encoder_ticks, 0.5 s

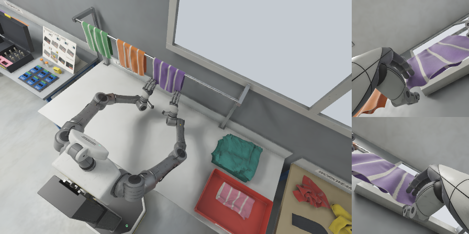R joints 57 26 -58 49 -109 -78 156, 809 -85 365, 87 14 46, -47 -1 88, 33, tips 15 30 133, 24 77 135, 6 80 135, -11 80 131. L joints 71 32 -97 52 -75 -97 155, 803 107 363, 87 -13 47, 47 1 -88, 42, tips 14 -22 134, 25 -80 136, 7 -80 135, -11 -81 131. Torso joints 732. Base. Camera -33 -432 1461, 50 19 -84, 50 -86 11
2702,2344,1388,2610,807,1159,3825,33,15,30,133,24,77,135,6,80,135,-11,80,131,2857,2412,946,2640,1196,949,3813,42,14,-22,134,25,-80,136,7,-80,135,-11,-81,131,732,0,0,2048

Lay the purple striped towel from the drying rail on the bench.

2703,2344,1388,2610,807,1160,3826,0,19,65,119,22,55,129,6,67,132,-11,73,131,2859,2413,947,2640,1197,951,3813,34,14,-26,134,25,-76,135,7,-77,135,-11,-76,131,732,0,0,2048
